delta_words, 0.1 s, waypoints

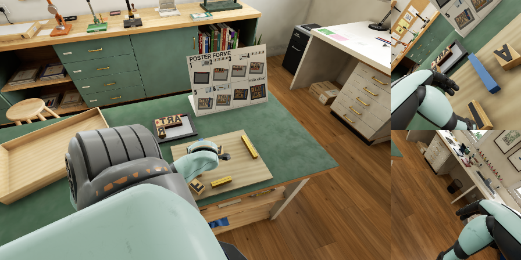R 462 415 -84, 0 100 0, 88 0 48, 81, tips 13 -10 103, 18 89 104, 3 90 105. L -17 606 396, -1 100 1, 40 1 -91, 57, tips 12 -5 105, 18 -74 106, 4 -74 106. Base. Head 61 46. Camera 1476, -2 73 68, 100 3 0

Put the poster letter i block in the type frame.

R right 0 L right 7 down 1 near 9 cw 4t500499500i500500500m500501500 B500500499
